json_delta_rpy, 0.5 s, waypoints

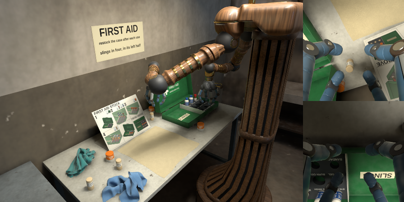R 307 -116 972, -1 0 -100, 79 62 -1, 70, tips 0 -45 179, 45 0 179, 0 45 178, -45 0 179. L 593 239 1029, 0 0 -100, -25 97 0, 66, tips 0 43 179, 43 0 179, 0 -43 179, -42 0 179. Base. Camera -279 1429 1678, 56 -73 -40, -81 -59 -5

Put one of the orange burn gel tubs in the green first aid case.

{"right": {"position": {"x": -29.2, "y": 186.9, "z": -48.0}, "rotation": {"roll": 0.2, "pitch": -0.2, "yaw": 0.0}, "thumb": {"thumb_x": 0.0, "thumb_y": 0.7, "thumb_z": 0.0}, "index": {"index_x": -0.6, "index_y": 0.0, "index_z": 0.0}, "middle": {"middle_x": 0.0, "middle_y": -0.6, "middle_z": 0.0}, "ring": {"ring_x": 0.7, "ring_y": 0.0, "ring_z": 0.0}}, "left": {"position": {"x": 0.0, "y": 0.7, "z": -0.3}, "rotation": {"roll": -0.1, "pitch": 0.0, "yaw": 0.0}, "thumb": {"thumb_x": 0.0, "thumb_y": -0.4, "thumb_z": 0.0}, "index": {"index_x": -0.4, "index_y": 0.0, "index_z": -0.1}, "middle": {"middle_x": 0.0, "middle_y": 0.4, "middle_z": 0.0}, "ring": {"ring_x": -0.1, "ring_y": 0.0, "ring_z": -0.1}}, "base": {"forward": 0.0, "left": -0.1, "turn_left": 0.0}}
